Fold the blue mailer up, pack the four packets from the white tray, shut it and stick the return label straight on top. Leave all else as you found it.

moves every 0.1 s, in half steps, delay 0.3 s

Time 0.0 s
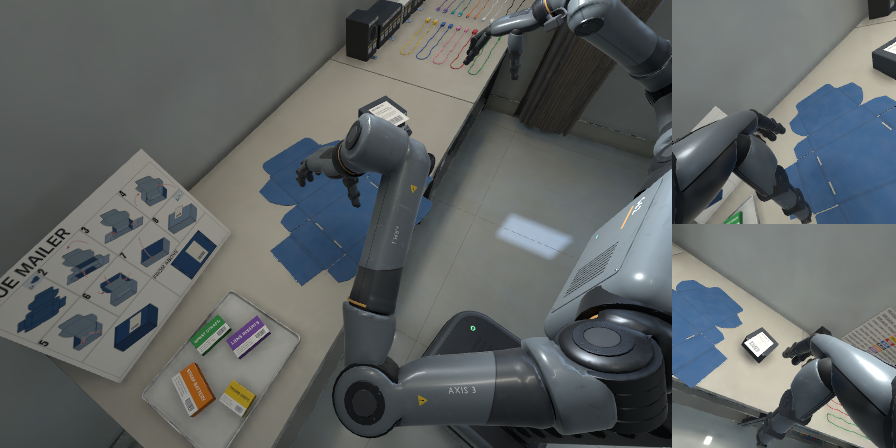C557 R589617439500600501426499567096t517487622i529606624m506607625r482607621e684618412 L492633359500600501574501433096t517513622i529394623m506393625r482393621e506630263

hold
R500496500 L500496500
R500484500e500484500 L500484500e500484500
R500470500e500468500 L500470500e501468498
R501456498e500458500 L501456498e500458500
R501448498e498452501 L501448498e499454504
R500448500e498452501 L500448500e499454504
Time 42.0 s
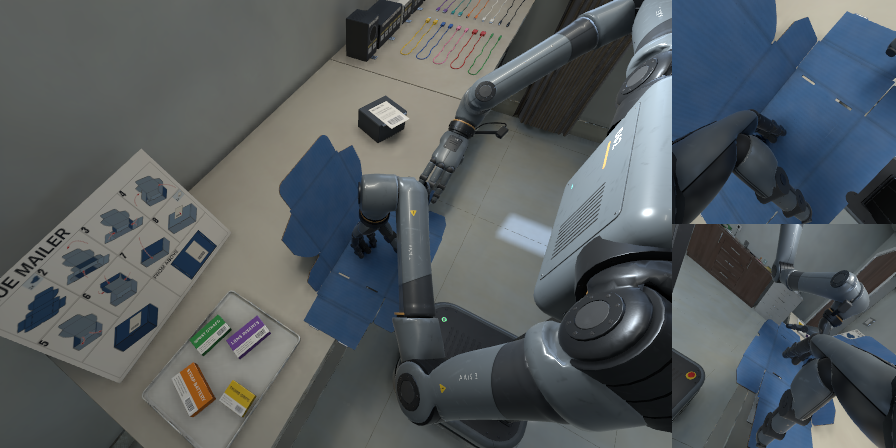C557 R561672388480596482447474420096t517487622i529606624m506607624r482607621e652581428 L521681347544581461561441446096t517513622i529398625m506398625r482394621e530647266

R529560429476504535500e575626418 Li501491497m500488499r500499499
R524566430478506536500e577636386 Li501491496m500487498
R514576440479510534500e558634364 Li501490496m500486498r500499499
R501586451479516532500e526628354 Lm500486498
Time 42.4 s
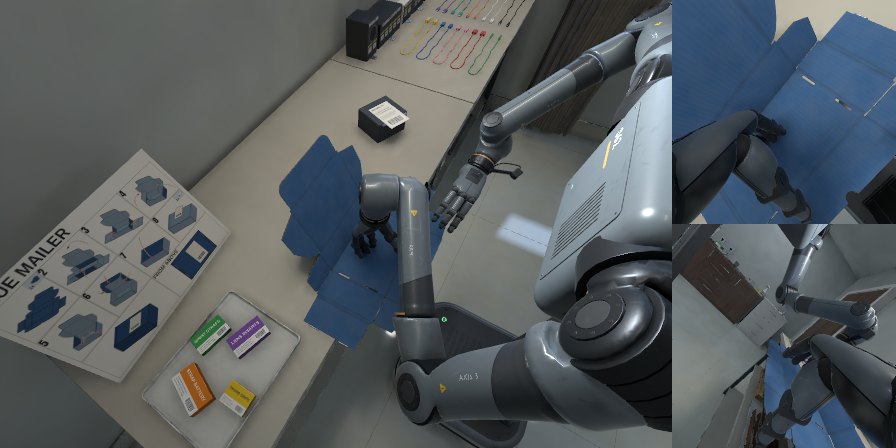C557 R569683370458585468456450426096t517487622i529606624m506607624r482607621e662597421 L522681347544581461561442446096t517513622i529397625m506398625r482394622e530647266

R493592455478518529500e495620344 Lm500485498
R489594456478518529500e463606348 Lm500485498r500501501
R491566464484512521500e459568396 Li501492496m500484497
R492526483
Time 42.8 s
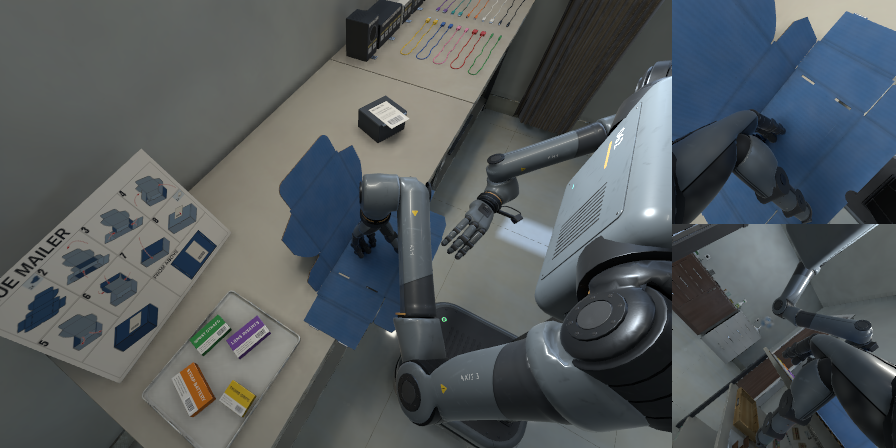C557 R572699356435564459467428439096t517487622i529606624m506607624r482607621e674627393 L522680347544581461561442446096t517513622i529395624m506396625r482392620e530647266

Lm500483497
R497502503501500498500
Lm500481496
R498500501
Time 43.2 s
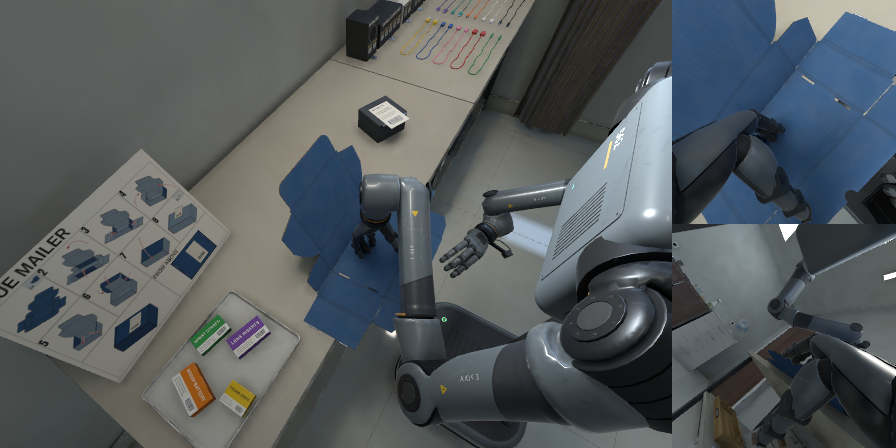C557 R570712349422548459475417450096t517487622i529606624m506607624r482607621e667642371 L522680347544581461561442446096t517513622i529393623m506396625r482393621e531647266

Lm500480496
Lm500479496
R498498501 Li501494497m500479495
Lm500478495
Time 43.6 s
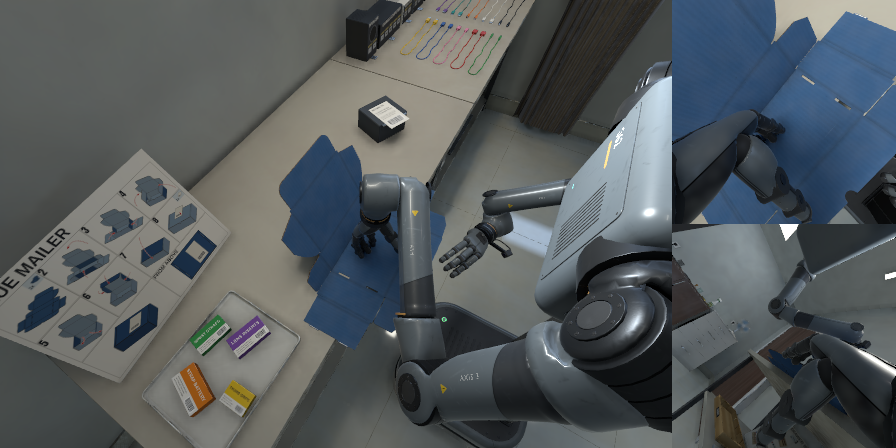C557 R570711349423548459474417450096t517487622i529606624m506607624r482607621e668642371 L522680347544581461561442446096t517513622i529393623m506396625r482393621e530647266

Lm500477495
R496500501 Lm500477494
Li501495498m500476494
Lm500475494
Lm500475493
Li500497499m500475493
Lm500475493
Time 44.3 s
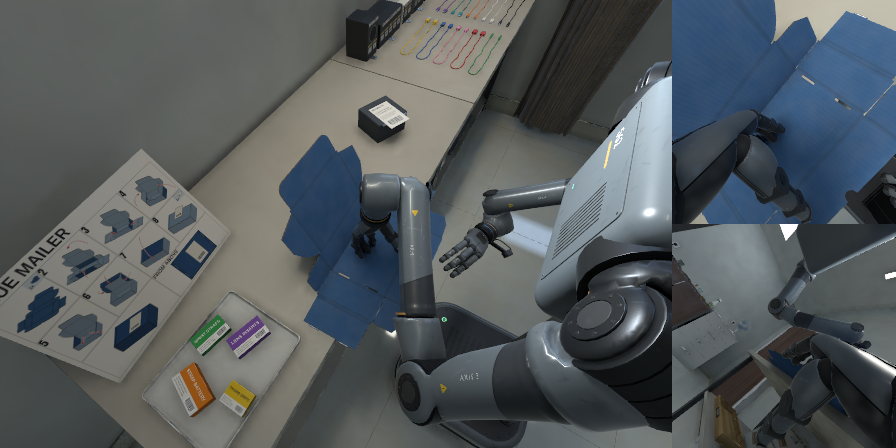C557 R570711348423548459474417450096t517487622i529606624m506607624r482607621e668642371 L522680347543581461561442446096t517513622i529392623m506396625r482393621e530647266

Li500498499m500474492
Li500499499
Lm500473492
Li500501500m500473491
Li500501501m500472491
Li500502502
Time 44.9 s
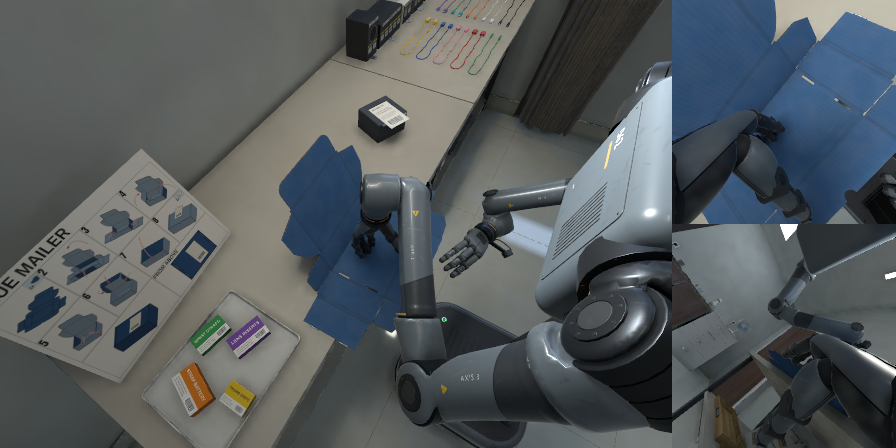C557 R570711348423548459474417450096t517487622i529606624m506607624r482607621e668642371 L522680347544581461561442446096t517513622i529391622m506395625r482393621e531647266

Li500503501m500472490
Li500503501m500471490
Li500504502
hold
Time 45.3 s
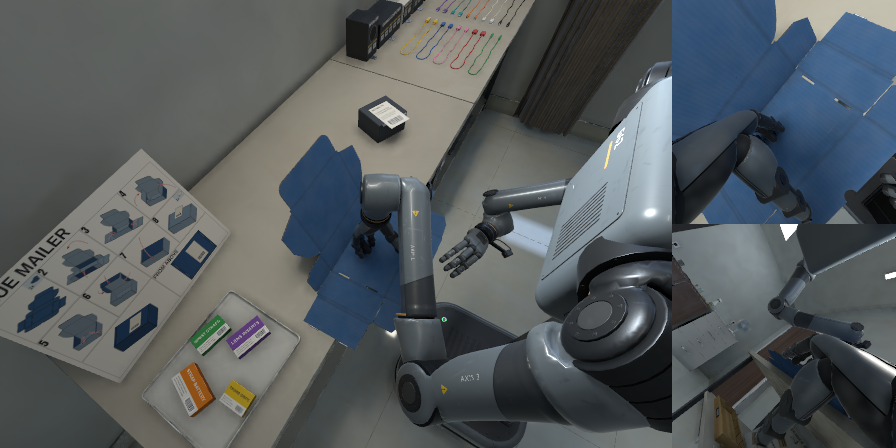C557 R570711348423548459474417450096t517487622i529606624m506607624r482607621e668642371 L522680347544581461561442446096t517513622i529391622m506395625r482393621e531647266

Li499505502m500470490
Li500502501m500470490
Li500499500m500470489
hold
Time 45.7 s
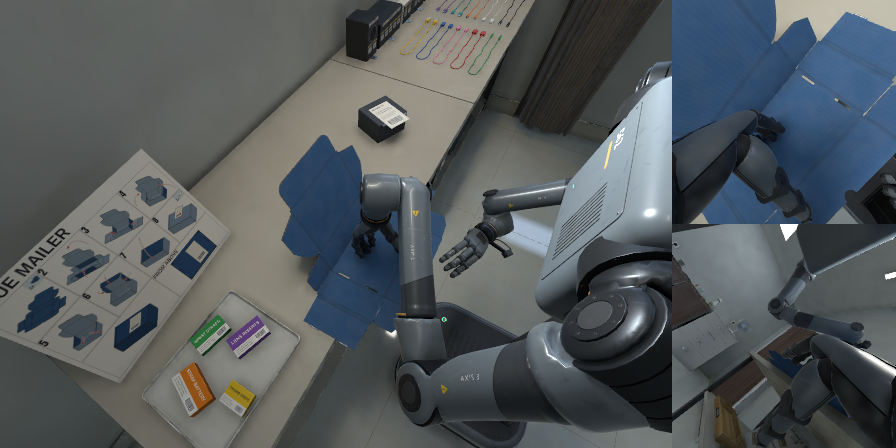C557 R570711348423548459474417450096t517487622i529606624m506607624r482607621e668642371 L522680347544581461561442446096t517513622i529394623m506395625r482393621e531647266

hold
hold
Lm500470490
hold
Li500499500
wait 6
R479502511 L499524498
R460500520501500498500 L499526498
R463482521503498495500
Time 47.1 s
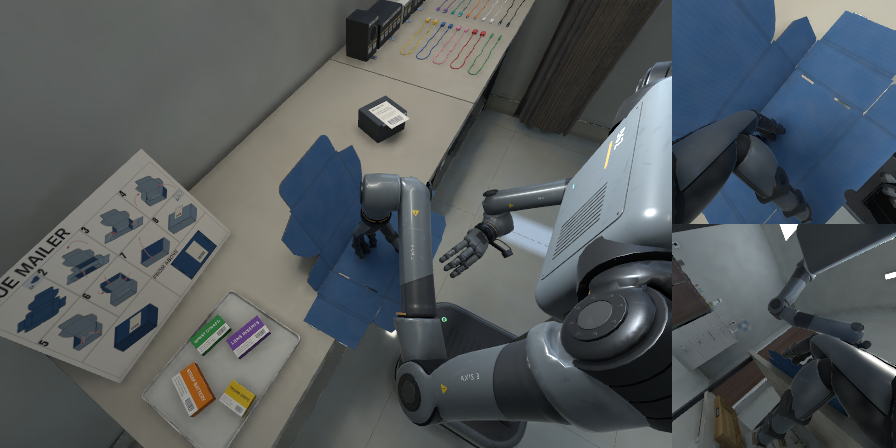C557 R570711348423548459474417450096t517487622i529606624m506607624r482607621e668642371 L522680347544581461561441447096t517513622i529395624m506394624r482393621e531647266

R477462519509494490500 Lm500470490
R485450519513490483500e531462554 L501526498
R485442519517488475500r500502500
R483442518520486470500 Lm500472491
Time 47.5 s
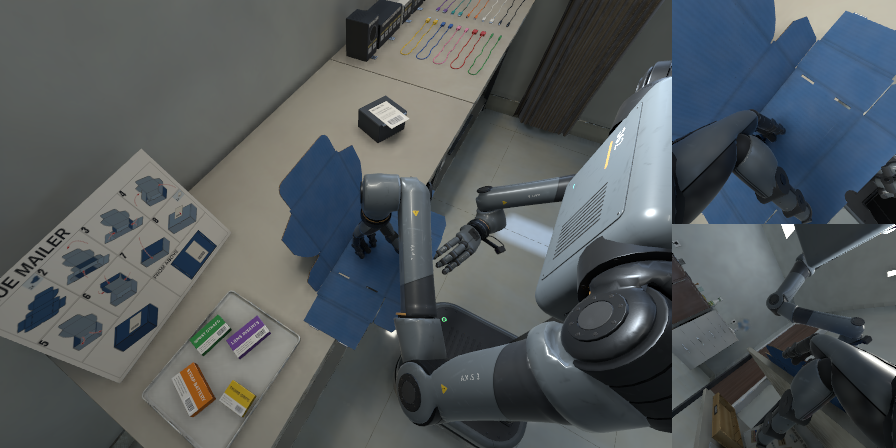C557 R565709351424550459474418449096t517487622i529606624m506607624r482607621e666643373 L522680347543581461561442446096t517513622i529395624m506395624r482393621e531647266

R480442520521486466500r500504499
R478442521522490464500r500505499
R476446521520492462500 Lm500473492
R470448521521492460500r499506498
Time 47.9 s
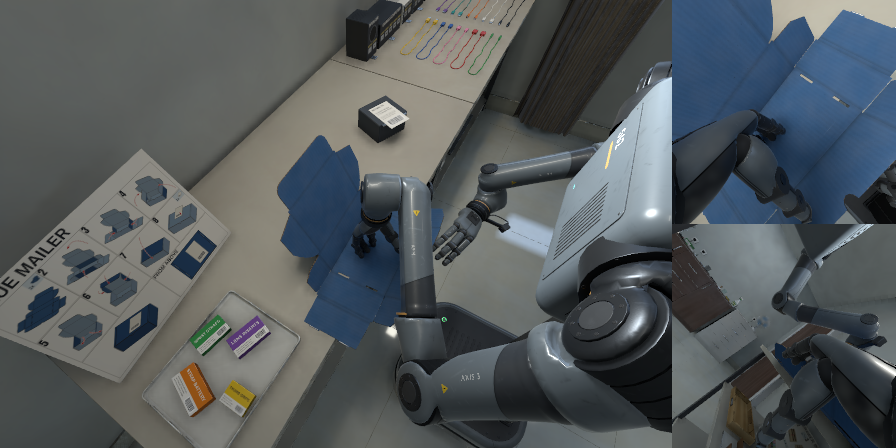C557 R564699355437567461467431436096t517487622i529606624m506607624r482604622e672633387 L522680347543582461562442447096t517513622i529395624m506394624r482393621e530647266

R463450523521494460500
R456456526521498458500
R452466527524502457500 Lm500473492
R449482528527504461500r500504498 Lm500473492
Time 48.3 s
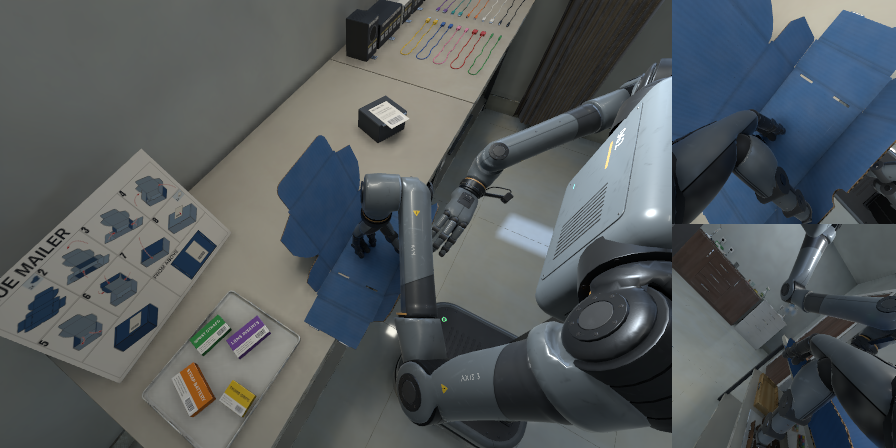C557 R561688359461587470456454423096t517487622i529606624m506607624r482605622e665617411 L522680347543582461562442447096t517513622i529395624m506394624r482393621e530647266

R447500530527506470500
R454512527524506479500 Lm500474493
R465518522518504486500
R480514513510502492500r500499501 Lm500474493
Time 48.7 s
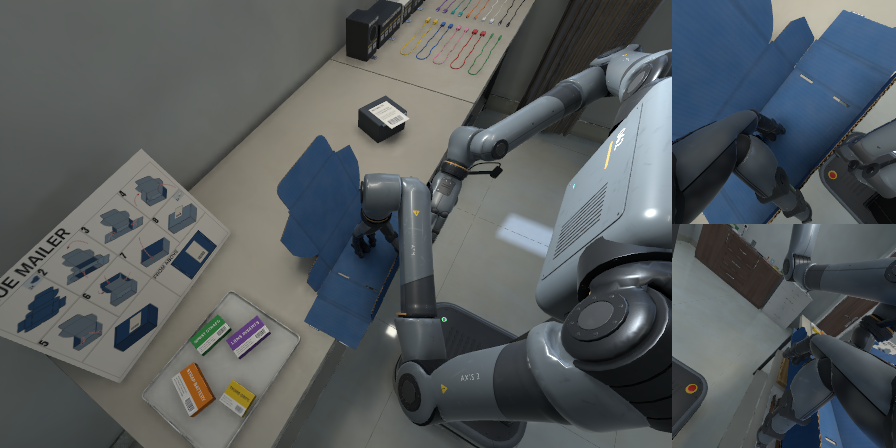C557 R553681365489598487447483417096t517487622i529606624m506607624r482609621e649614422 L522680347543582461562442446096t517513622i529395624m506394624r482393621e530647266

R494506509503502497500r500497501
R516498500493502502500 Lm500475493
R539490492483500510500r500496502
R557498486477498523500r500495502
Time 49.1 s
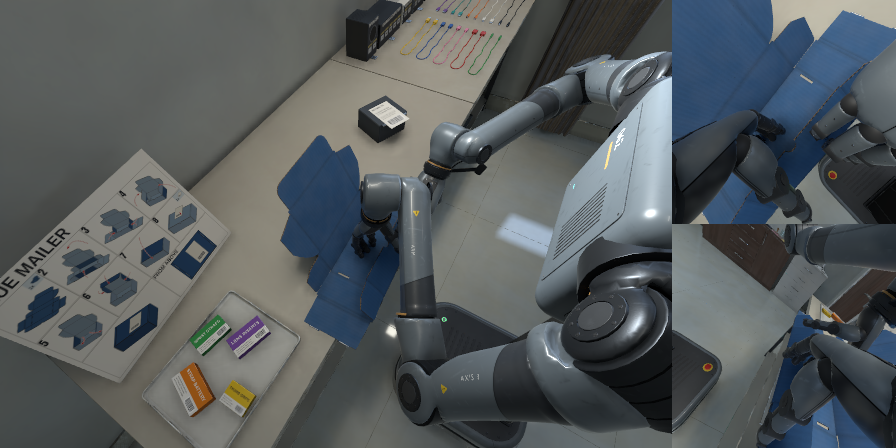C557 R548682368499600499445499417096t517487622i529606624m506607624r482611619e640619422 L522680347543582462562442446096t517513622i529395624m506394624r482393621e530647266

R565506488475498531500 L503524495
R558498509476498523500r500497501e564436494 L503510495
R545484532475496510500r500499500e549452488 L501496496e495496505
R527472548477496502500r500501500e539478483 L508486494501500498500e485490486
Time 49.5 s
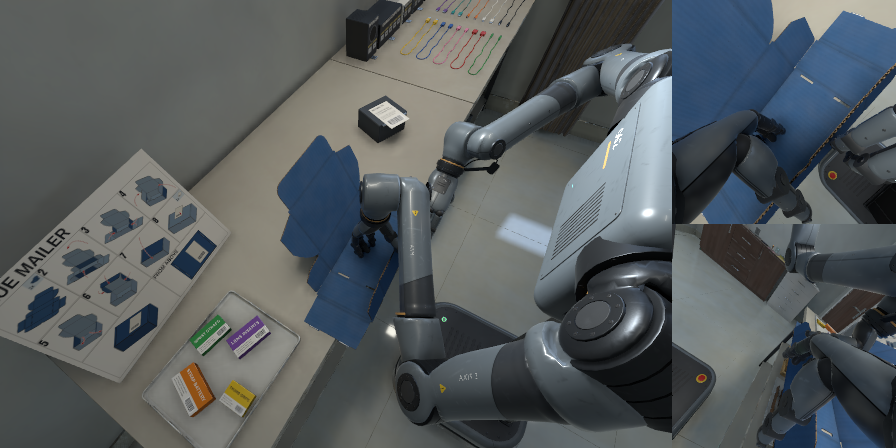C557 R555681366489599489447485417096t517487622i529606624m506607624r482608621e651612422 L522680347543582462562442446096t517513622i529395624m506395624r482393621e530647266

R506466566486496496500e519492490 L528480480514500516500m500482494e495494447
R486468577498498493500e495494505 L545486470523500524500m500496498e513500427
R472472575506498491500e473494518 L535506476520500520500m500517506
R459476578513498491500 L518528488512500511500m500522507
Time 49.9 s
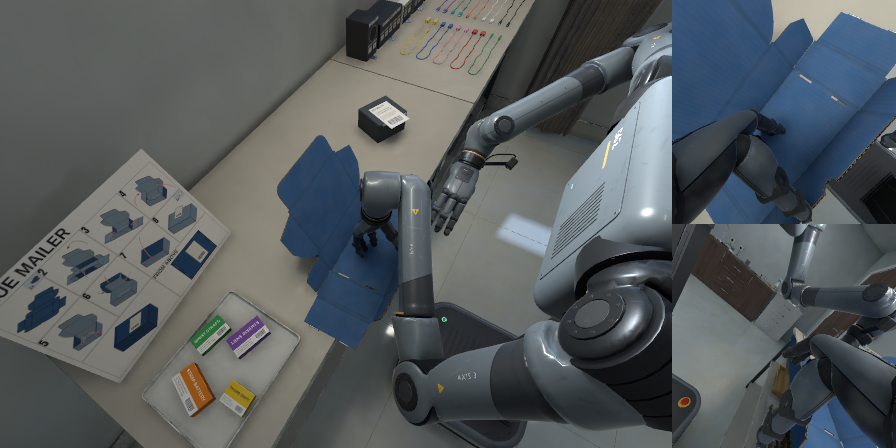C557 R565677371478593471451464420096t517487622i529606624m506607624r482606621e663602420 L523678346543581461561442446096t517513622i529395624m506375620r482393621e529647265

R452482581513500489500 L502536499m500518505
R459486570511500490500 L498534501m500509502
R481492534507500496500 L500530500
L505528497
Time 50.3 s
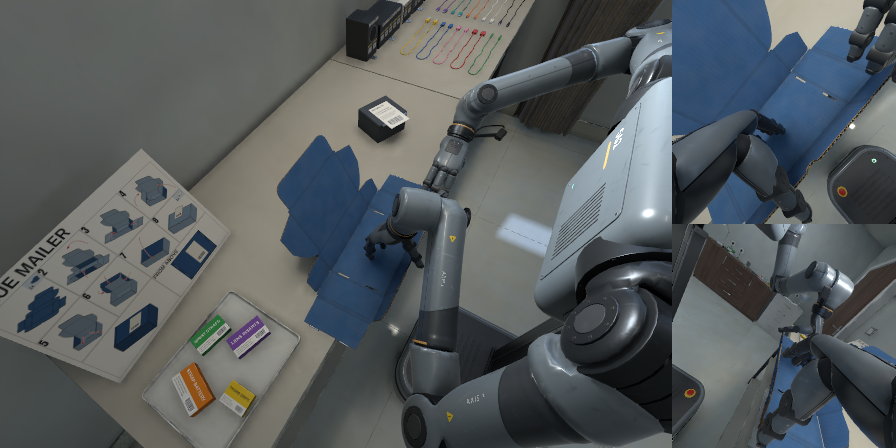C557 R560670387484595474451470418096t517487622i529606624m506607624r482607621e659601422 L529679342530591473569459440096t517513622i529395624m506384623r482393621e532647252

R502500499 L508526494
Lm500496501
hold
Lm500495501
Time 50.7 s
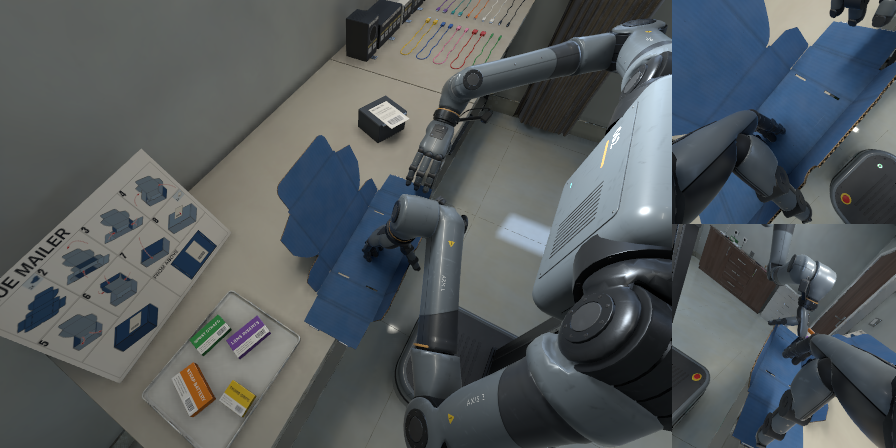C557 R555668397488597480449476417096t517487622i529606624m506607624r482607621e654601425 L528683343528593475570462439096t517513622i529395624m506396624r482393621e532647251

Lm500494501
L506522493494502490500m500493501
R498502499 L506522493m500492501
R498502499
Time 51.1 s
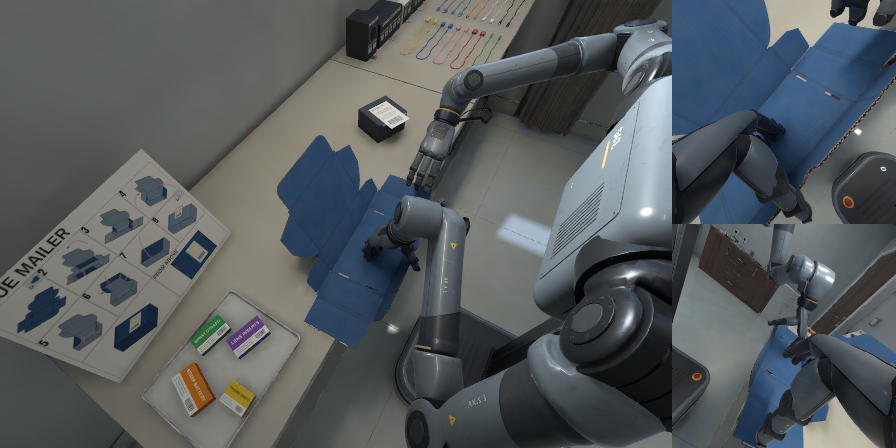C557 R555668397488597480449476417096t517487622i529606624m506607624r482607621e654601425 L528683343527593476571464439096t517513622i529395624m506397624r482393621e533647251

Lm500491501
Lm500490501
hold
Lm500489500
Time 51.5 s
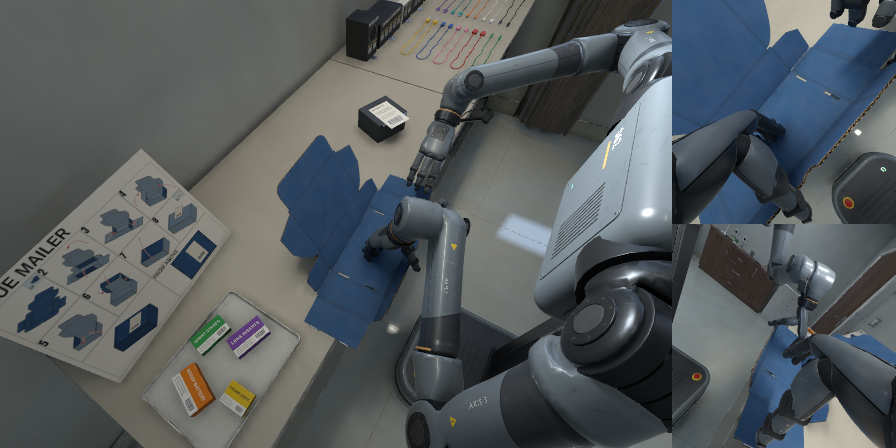C557 R555668396488597480449476417096t517487622i529606624m506607624r482607621e654601424 L528683343527593476570464439096t517513622i529395624m506396624r482393621e533647250

Lm500488499
hold
Lm500487499
Lm500487498
Lm500486498
hold
Lm500485498
Lm500485497
hold
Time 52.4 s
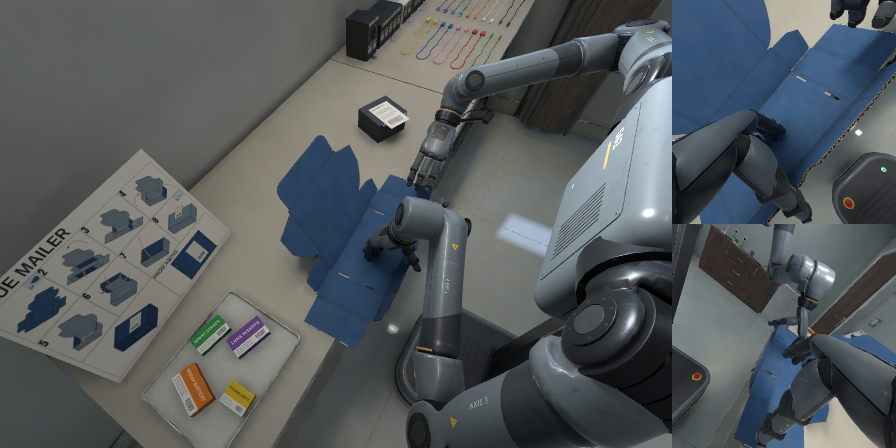C557 R555668396487597480449476417096t517487622i529606624m506607624r482607621e654601424 L528683343526594476571465439096t517513622i529395624m506395625r482393621e533647250

Lm500484497
Lm500484497
hold
Lm500484497
Lm500483497
hold
hold
hold
Lm500482496
hold
hold
Lm500482496
R497502503 Lm500482496
hold
Lm500481496
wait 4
Lm500480496
hold
hold
Lm500480495
hold
hold
hold
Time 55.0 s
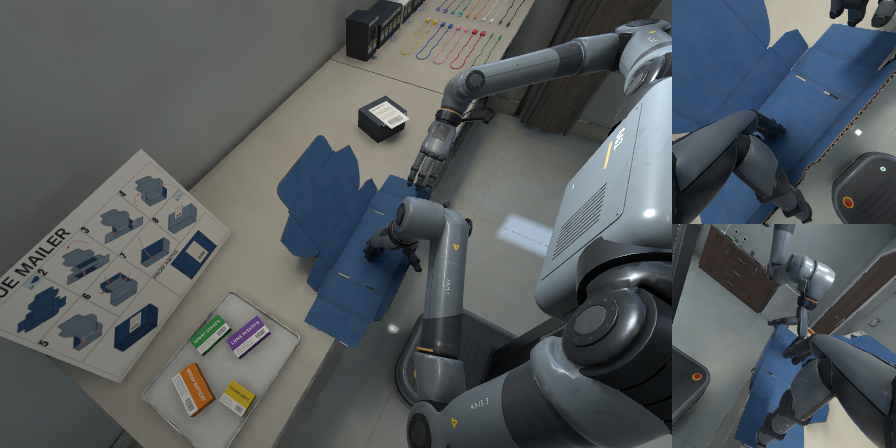C557 R555668396487597480449476417096t517487622i529606624m506607624r482607621e654601424 L529683343526593476571464439096t517513622i529395624m506393625r482393621e533647250

Lm500480495
hold
hold
Lm500479495
hold
hold
hold
Lm500479494
hold
hold
hold
hold
hold
hold
hold
hold
hold
Lm500479495
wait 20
Lm500480495
hold
hold
hold
hold
hold
hold
hold
hold
hold
hold
hold
hold
hold
Lm500480496
hold
hold
Lm500480495
hold
Rt500501500i500499500m500498500r500499500 Lt500497501i500503501m500484496r500504500
R471508532502502499500t500506502i499493501m500493500r501493500 L500528500m500485496
R440514573505502497500t500511502i499489501m500487501r501488500 Lm500486497
R419520590504502493500t500515501i499490499m500487500r501489500 L498530501m500486497
R414526585501502490500t500513500m500488500r501489500 L497530503m500486498
R412528574499502487500t500509500i499493499m500495500r501490500e394536510 Lm500485498
R411530566498502485500t499504500m500495500r500496500e381526504 Lt499497501
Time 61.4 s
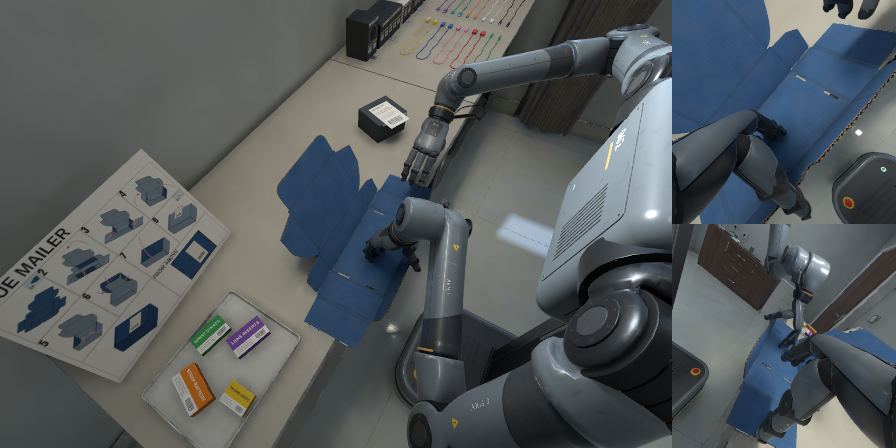C557 R547670406489598482448479417085t517495624i528595626m506598625r483598621e644609426 L528683343526594476571465439096t517510623i529399625m506395624r482397622e533647250

R407536546500500477500t500506500m500498500r500496500 Lt499496501
R405546525506494470500t499500500i500499500m500499500r500500499 Lt500499500m500485498r500499500
R421546494501492480500t500502500i500498500m500499500r500498500 Lt500493502i500502501m500499501r500505500
R447542464491496496500t500499500i500499500m500498500r500499500 Lm500502501r501506500
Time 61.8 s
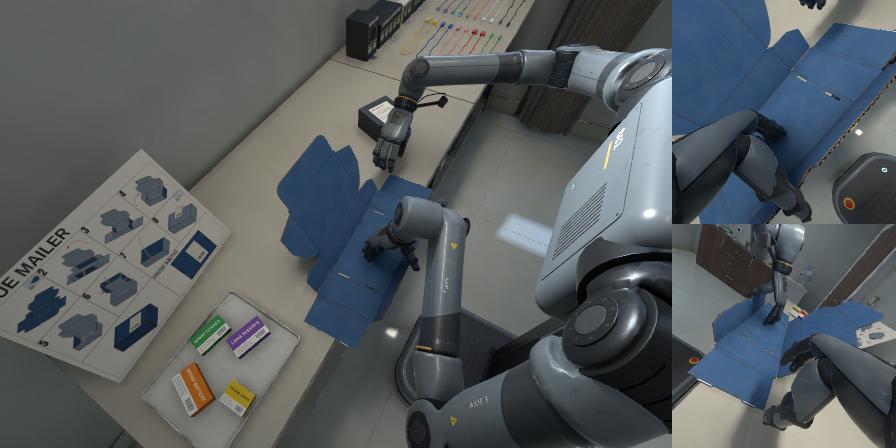C557 R529675421499598480445483418065t517506624i527587625m506589625r484588621e617616426 L528684343526593476571464439096t517512622i529399625m506397624r482397622e533647251

R494530453490500506500i500500501 Lt500490503i500506500m500506501r501510499
R540512459500502506500i500501500
R564504459508502508500
R567500456511500513500e609494518 Lr500501500
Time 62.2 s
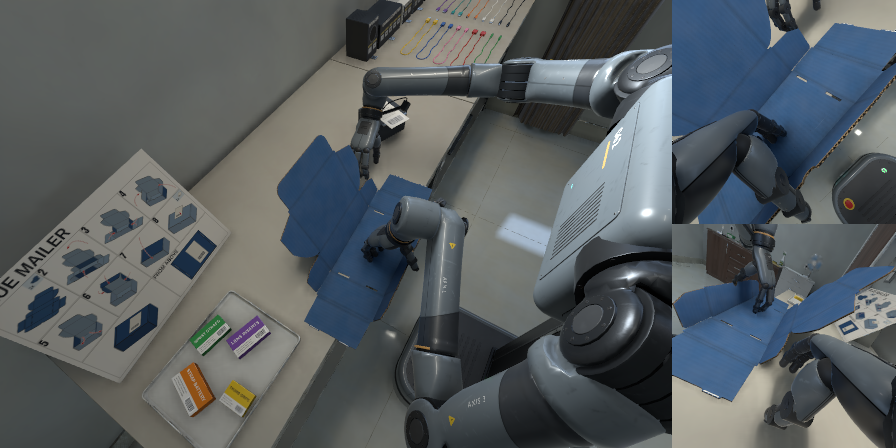C557 R516683418511597478447487416062t517508624i527585625m506588625r484587621e600618421 L527684344527593476570464439096t517513622i528400626m506400624r483401622e533647251

R558500443514498518500e600486514 Lt501491503i500505501
R547498430516494519500 Lt501493502i500504501
R528498423513492512500 Lt501494502m500499500
R506498421510494503500 Lt501494502i500503501
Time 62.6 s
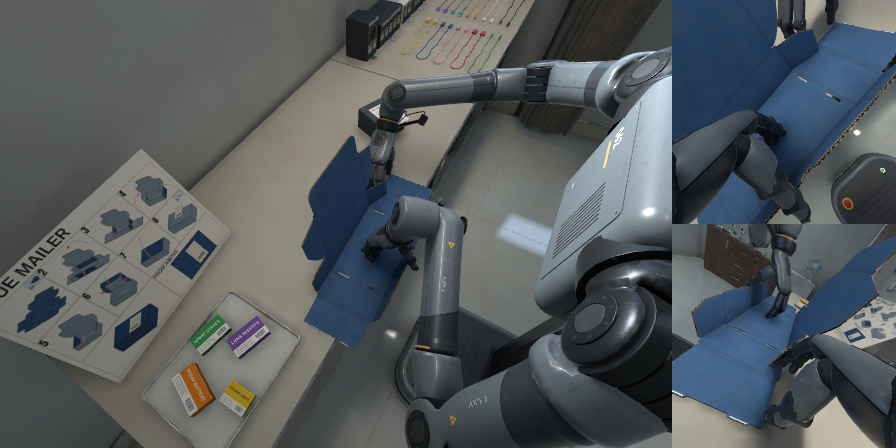C557 R527685409504598483447487416062t517507624i527586625m506586625r484586621e619620424 L527684344528593476570464439093t516512622i529400624m506404625r483408621e532647251

R484500426507496496500 Lt501495502
R471504437505498495500
R462504457505498497500 Lt500494502i500503501
R455502482r500501500
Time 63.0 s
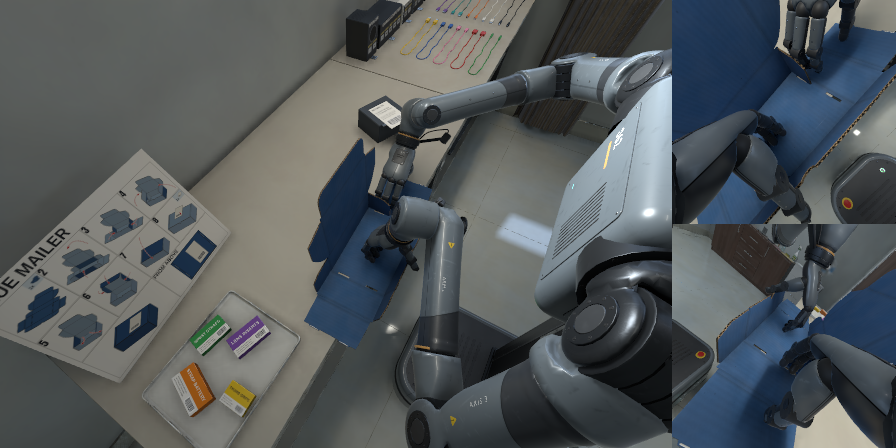C557 R534684393496600493452492413062t517507624i527586625m506586625r484586621e630618425 L527684344528593476570464439095t516513622i529399624m506404625r483408621e532647251

R481488493498500499500
R519468492496502501500r500502500 Lt500494502
R537442499495504503500 Lt500494502
R538422512493504504500 Lm500499500
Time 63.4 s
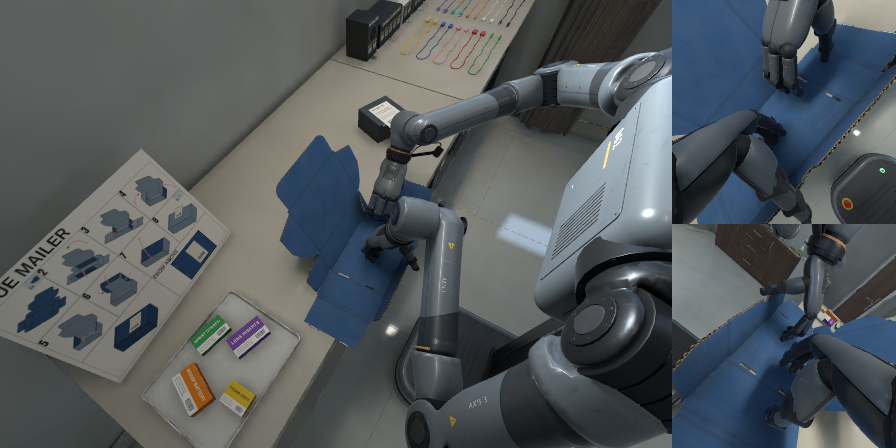C557 R527685383498600497453497412062t517507624i527586625m506586625r484585621e622622423 L527684344528593477570464439096t517514621i529399624m506403625r483408621e533647251

R553436520495502505500
R578468518498500506500r500499500
R596492513501498504500
R603502510503496505500
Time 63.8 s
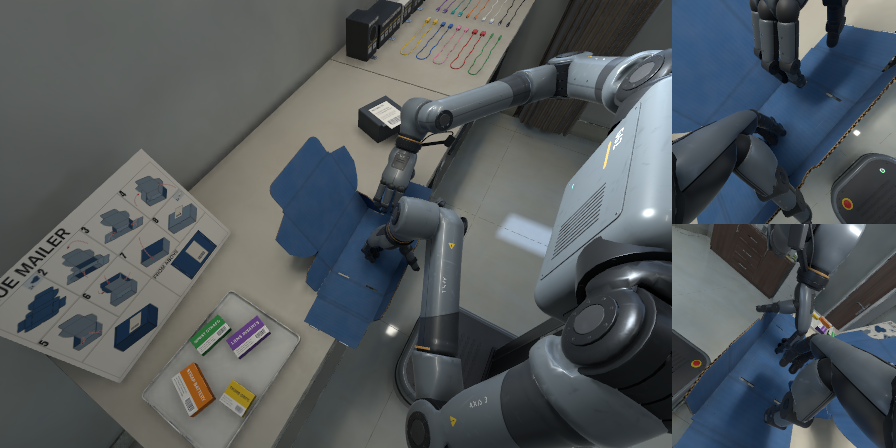C557 R534670383495600493451492413062t517507624i527586625m506586625r484587621e634613427 L527684344528593477570464439096t517514621i529399624m506403625r483408621e533647251

R603506510505496505500
R601508510505496503500e565382488
R573508507504496501500
R534510503502496501500
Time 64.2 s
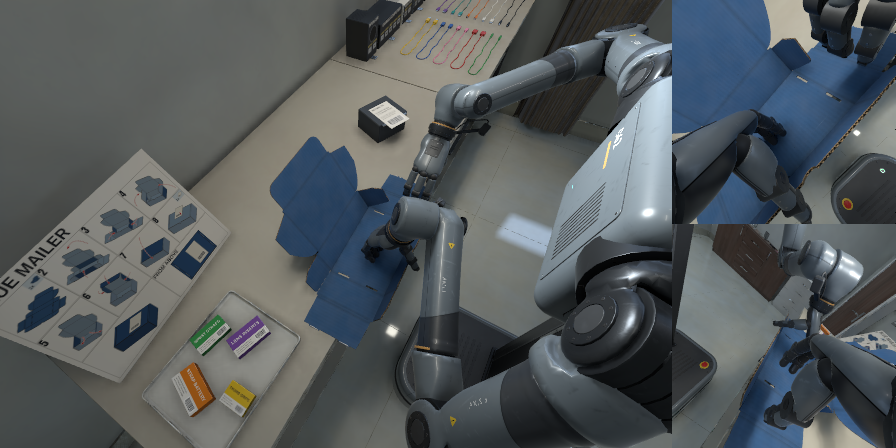C557 R555668385490599495452491413062t517507624i527586625m506586625r484586621e655596425 L527684344528593477570464439096t517514621i529399624m506403625r483408621e533647251

R510510501502498501500 L505526495
R508510502
R508510502502500501500e507500496
R508510502e512512493
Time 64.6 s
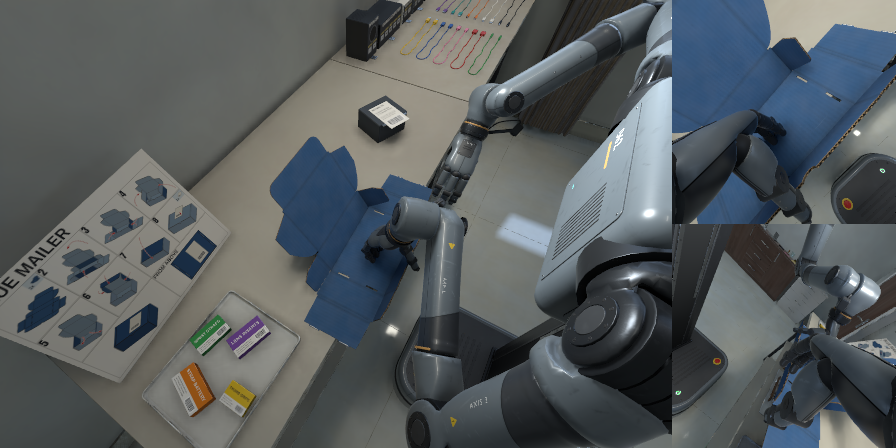C557 R568669386488599498455492411062t517507624i527586625m506586625r484586621e660583424 L528684344528593477570464439096t517514622i529399624m506403625r483408621e533647251

R506510500502498501500e517518492
R504508491499496502500e530552479
R503508490499496502500e547588461
R507508504504500501500e555604440
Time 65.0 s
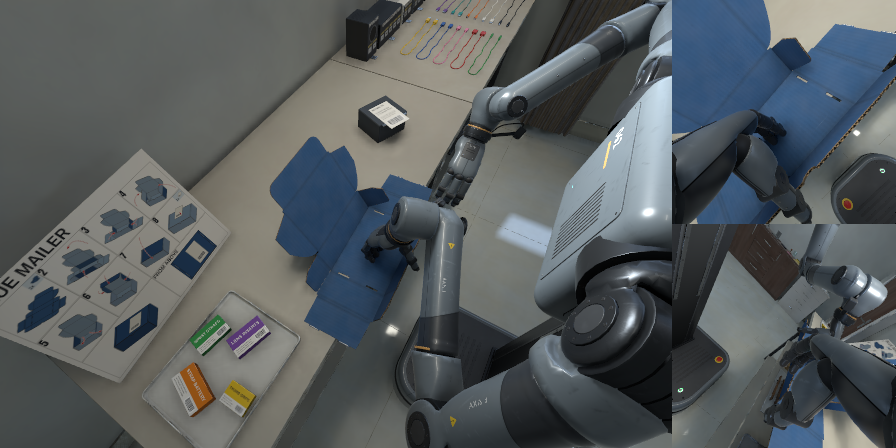C557 R570671386487599499455493411062t517507624i527586625m506586625r484586621e661583423 L527684344528593477570464439096t517514622i529399624m506403625r483408621e533646251

R508508510506502502500e553620417
R505508505503500503500e538646388
R505508503504500501500e516658359
R512522503504502499500e497630354
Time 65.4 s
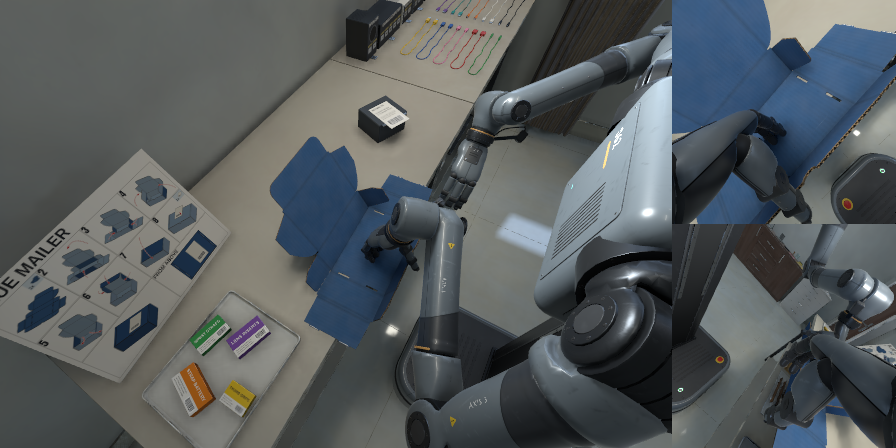C557 R572673385486599500457494410062t517507624i527586625m506586625r484586621e670599415 L527684344528593477570464439096t517514622i529399624m506403625r483408621e533647251

R508556494510504503500e498568398
R492574492513502505500e498526452
R465552507510500503500e475522502
R443522522e451530531
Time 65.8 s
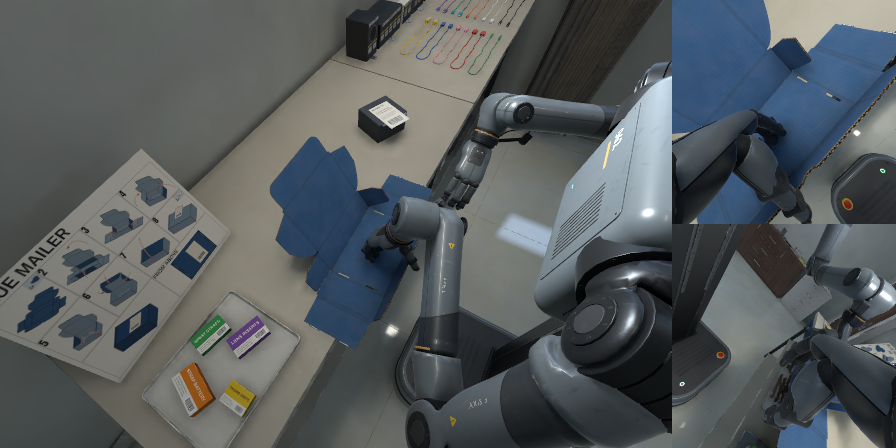C557 R575677386483599503455496411062t517507624i527586625m506586625r484586621e675632382 L527684344528593477570464439096t517514622i529399624m506403625r483408621e533647251

R431508525499500498500e436534541
R427502520492502492500e425530549
R419496508486504484500e410526559
R419494495482504481500 Lt500497501i500498500m500497500r499492500
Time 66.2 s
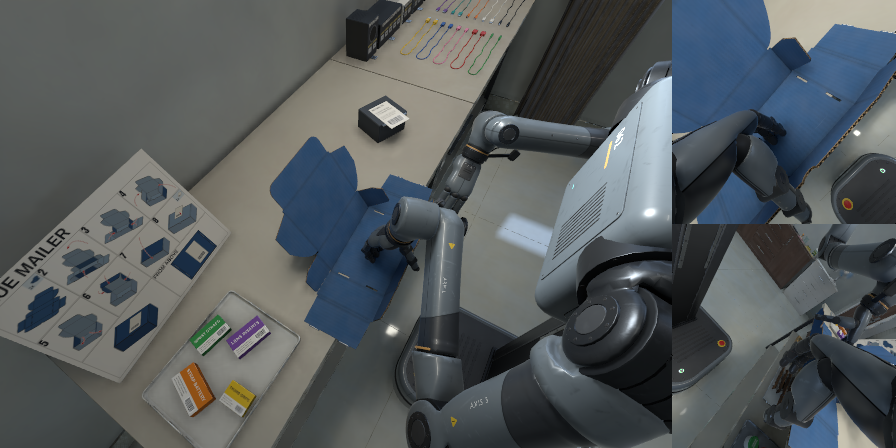C557 R569686387482598509455500411062t517507624i527586625m506586625r484586621e670636384 L527684344527593477570464439096t517514622i529399624m506403625r483408621e533647251

R425494480486502484500 Lt500501500i500499501m500493500r499489500
R438494469490502489500 Lt500501500i500498500m500492500r499492500
R466498479495502495500 Li500496499m500491500r500496500
Rm500501500
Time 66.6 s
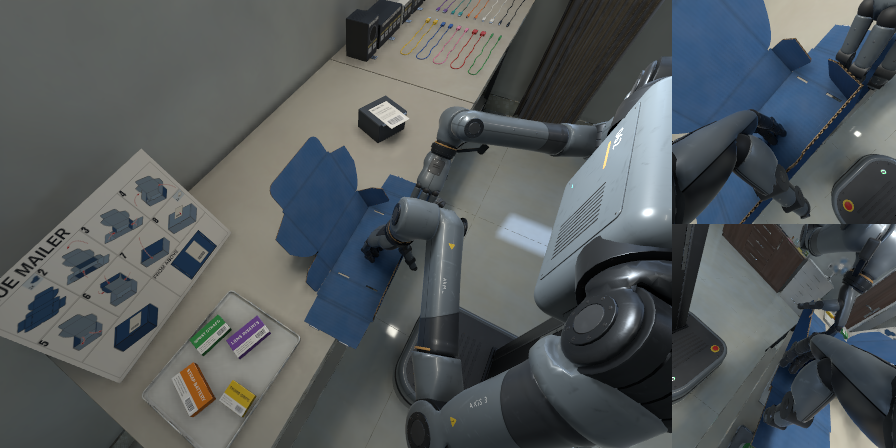C557 R553686389492600500453497412062t517507624i527586625m506586625r484586621e651642395 L527684344527594477570465438090t517508623i528400625m506403625r483406621e533647250

Li500496499m500491500
R498502501 L497502503500500500500m500490499
L497502503i500496498m500490499
Li500499500m500493499
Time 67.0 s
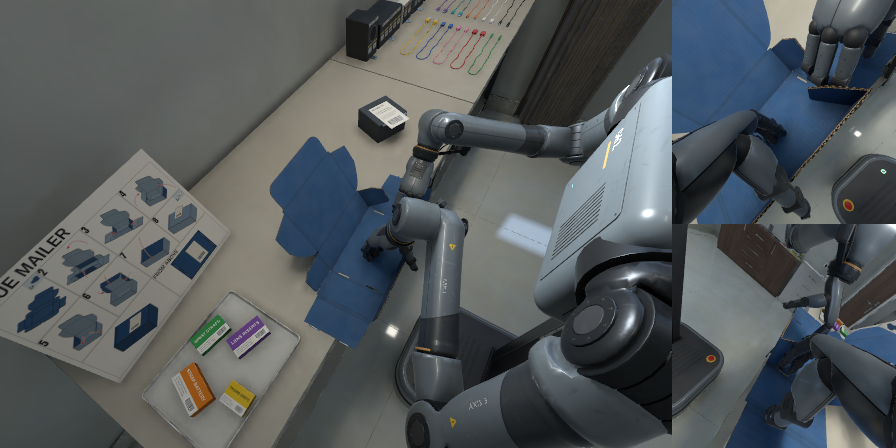C557 R545685384497600496452495412062t517507624i527585625m506586625r484586621e642644397 L528684344527594477570465438093t517509623i529399625m506401624r482397621e533647250

Li500501500m500499500
hold
Lt500499500m500500501
R497500497 Lm500501501
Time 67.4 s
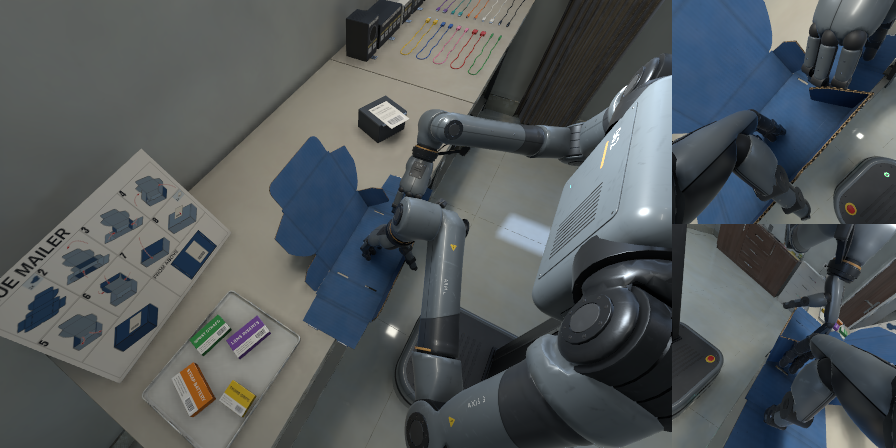C557 R544685384497600496452495412062t517507624i527586625m506586625r484586621e642644397 L527684344526594478571466438096t517510623i529397625m506395624r482397621e533647250

R483496469501498498500 L503514497494500492500t500498500
R468488440 L506526493487502486500m500501501
R458476462 L506528491489502487500m500501501
R459462506498502501500 L509528490m500501502
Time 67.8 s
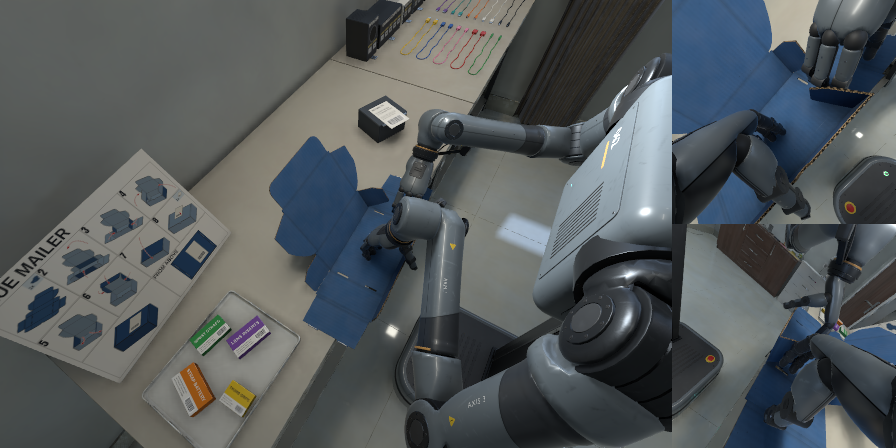C557 R544685383497600496452495412062t517507624i527585625m506586625r484586621e640645397 L527683344526594478571466438096t517509623i529397624m506395624r482397621e532647251

R482440537491506504500 Lm500502503
R513426545485510509500i500501500
R560462557479516515500e579496475 Lt500499500
R598510569472522522500e620498436 Lm500502504
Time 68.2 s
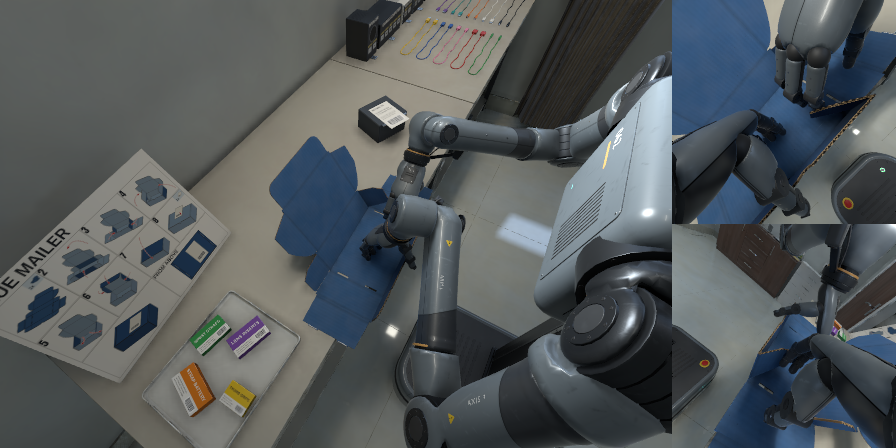C557 R536678379497600495452494413062t517507624i527586625m506586625r484586621e634645399 L527684344527593476570464438096t517509623i529397624m506396623r482397621e532647252

R617538574469526525500e625492419 Lt500498500
R621546575468526527500e602488417 Lt500496501
R620548573469526525500e573488426
R616548570469526523500e547490440 Lt500499500m500503503
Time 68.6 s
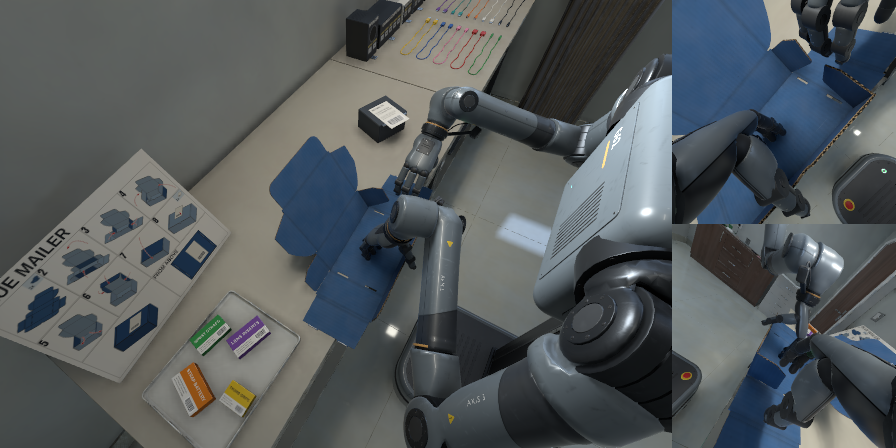C557 R551672391482596479443472423063t517507624i527586625m506586625r484586621e655644388 L527683344527593476570464438095t517509622i529397624m506396624r482397621e532647251

R577532547479516515500
R527512517 Lm500503503
Lt500499500
R498502501501500498500 Lt500497500
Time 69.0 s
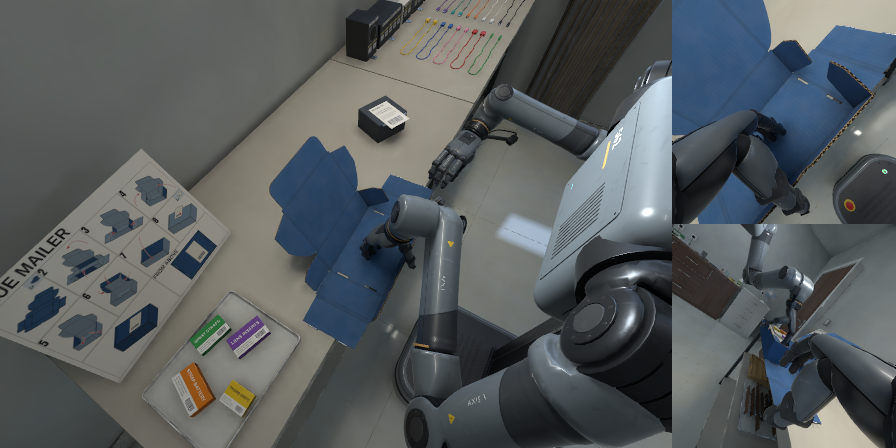C557 R573680404461585465438448441063t517507624i527586625m506586625r484586621e666642376 L527683345527593476570464438093t517507623i529397624m506396624r482397621e532647251

Lt500497501m500503503
hold
hold
R498502499 Lm500504503
